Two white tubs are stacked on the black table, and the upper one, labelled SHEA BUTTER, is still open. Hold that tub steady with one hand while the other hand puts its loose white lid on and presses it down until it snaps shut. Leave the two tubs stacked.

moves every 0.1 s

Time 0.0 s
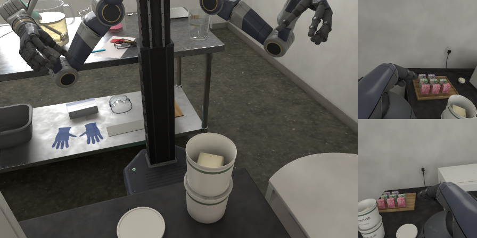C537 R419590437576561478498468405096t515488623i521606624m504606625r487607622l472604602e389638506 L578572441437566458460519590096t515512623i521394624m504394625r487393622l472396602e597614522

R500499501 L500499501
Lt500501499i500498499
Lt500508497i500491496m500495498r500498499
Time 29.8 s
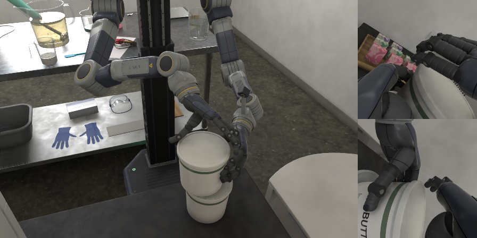C537 R515628386481570432595497470096t515465608i521627609m504629610r487629607l470623586e433617458 L522640389412521457456500590096t515517620i521393624m504394625r487398622l472400604e555642513

Rt500512510i500488510m500488510r500487510l502490511
Ri500489508m500488509r500489508l501490509
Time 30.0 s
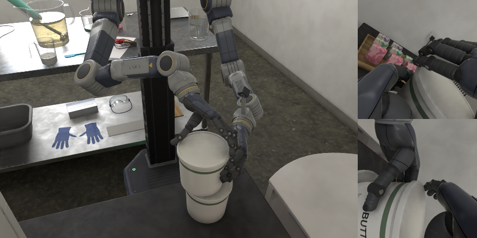C537 R515628386481570431595496471096t514470613i521622615m504620617r487619614l472616594e433617458 L522640389412521457456500590096t515517620i521393624m504394625r487398622l472400604e555642513

Rt501501501i500501498m500503497r500499501l500499501
Rt501499498i500500498
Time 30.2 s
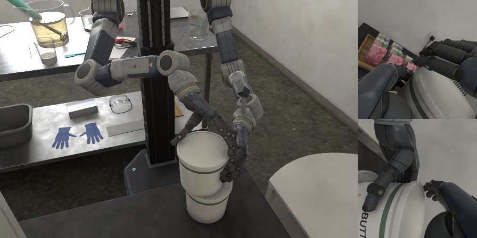C537 R515628386481570431595496471096t514471614i521622614m504620617r487618615l471614595e433617458 L522640389412521457456500590096t515517620i521393624m504394625r487398622l472400604e555642513

Rm500506494
Rt501505502i500494503m500497501r500497502l500497503
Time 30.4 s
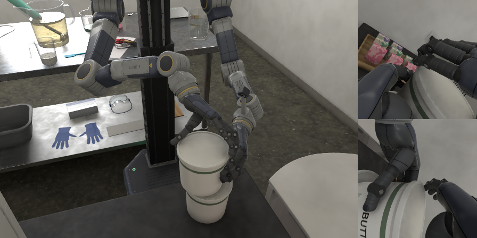C537 R515628386481570432595497470096t514469611i521622613m504623613r487620614l471616593e433617458 L522640389412521457456500590096t515517620i521393624m504394625r487398622l472400604e555642513

R500500502t501506504i500494504m500496503
R502500501 L501499501
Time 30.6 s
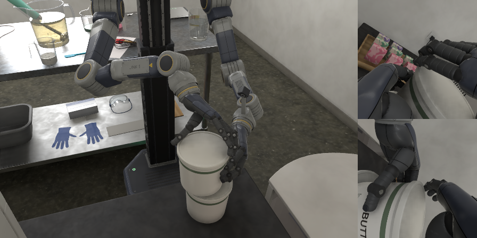C537 R516628386481570431595497470096t514471613i521621614m504620616r487616616l471613596e433617458 L522640390412521457456500590096t515517620i521393624m504394625r487398622l472400604e555642513

R504500501 L503499501
R506500500t502505503e504495497 L506499501
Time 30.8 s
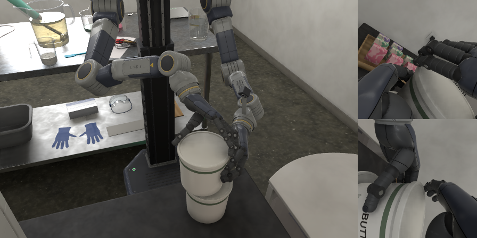C537 R516628386481570432595496470096t514472614i521620615m504619617r487616616l471612597e434617458 L523640389412521457456500590096t515517620i521393624m504394625r487398622l472400604e555642513

R508500500m500499501r500499500 L508499500
R508500501i500495503 L508499500
